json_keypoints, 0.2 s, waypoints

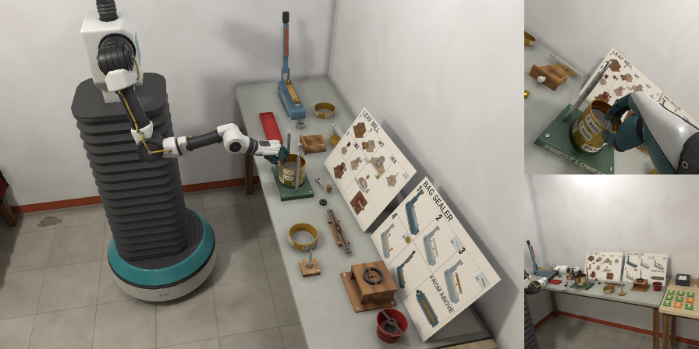R 564 -315 129, 44 1 -90, 90 1 44, 18, tips 15 30 124, 24 63 125, 6 63 125, -10 40 66, -21 39 60. Base. Camera 256 -1653 1215, 13 75 -65, 98 -18 0
{"arm": {"points": [511.4, -316.6, 236.6, 547.3, -315.5, 120.5, 581.4, -315.2, 137.2], "thumb": [14.8, 30.4, 124.2], "index": [24.1, 63.2, 125.4], "middle": [6.1, 63.5, 125.2], "ring": [-9.8, 40.0, 66.0], "little": [-20.9, 39.3, 59.5]}, "base": [0.0, 0.0, 0.000]}

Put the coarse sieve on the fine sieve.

{"arm": {"points": [512.2, -318.1, 285.0, 550.3, -315.8, 169.7, 583.8, -314.3, 187.0], "thumb": [14.9, 30.5, 124.8], "index": [24.0, 63.9, 125.0], "middle": [6.1, 63.4, 125.3], "ring": [-9.8, 40.0, 66.2], "little": [-20.6, 39.3, 59.6]}}
